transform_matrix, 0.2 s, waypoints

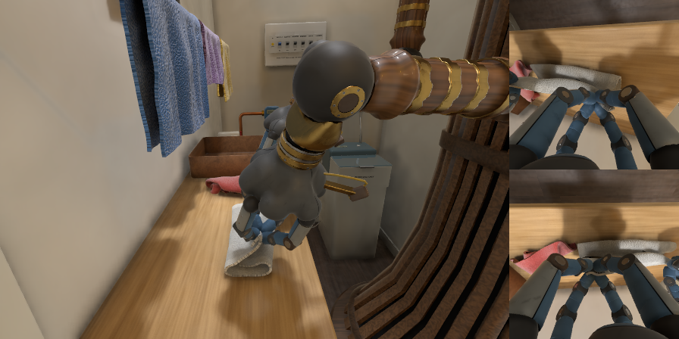R 512 69 953, 38 7 -92, 64 70 31, 9, tips 0 -16 176, 13 -3 174, -1 13 175, -11 1 174. L 537 245 934, 28 -36 -89, -60 66 -45, 5, tips 0 14 177, 8 2 174, 0 -10 175, -13 -3 176. Base. Camera 534 632 1202, 3 -93 -36, -100 -2 -3
right matrix: -0.671 0.636 0.381 0.512 0.706 0.705 0.066 0.069 -0.226 0.313 -0.922 0.953; gripper: 0.009; thumb: 0.000 -0.016 0.176; index: 0.013 -0.003 0.174; middle: -0.001 0.013 0.175; ring: -0.011 0.001 0.174
left matrix: -0.750 -0.600 0.279 0.537 -0.661 0.659 -0.359 0.245 0.031 -0.454 -0.891 0.934; gripper: 0.005; thumb: 0.000 0.014 0.177; index: 0.008 0.002 0.174; middle: 0.000 -0.010 0.175; ring: -0.013 -0.003 0.176
base: 0.000 0.000 0.000

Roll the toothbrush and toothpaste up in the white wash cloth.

right matrix: -0.667 0.632 0.395 0.502 0.707 0.704 0.069 0.069 -0.235 0.325 -0.916 0.946; gripper: 0.000; thumb: 0.000 -0.009 0.173; index: 0.005 0.000 0.169; middle: 0.000 0.003 0.169; ring: -0.004 0.000 0.170
left matrix: -0.744 -0.597 0.299 0.529 -0.668 0.668 -0.328 0.245 -0.003 -0.444 -0.896 0.931; gripper: 0.000; thumb: 0.000 0.007 0.172; index: 0.001 0.000 0.169; middle: 0.000 -0.001 0.169; ring: -0.002 0.000 0.169
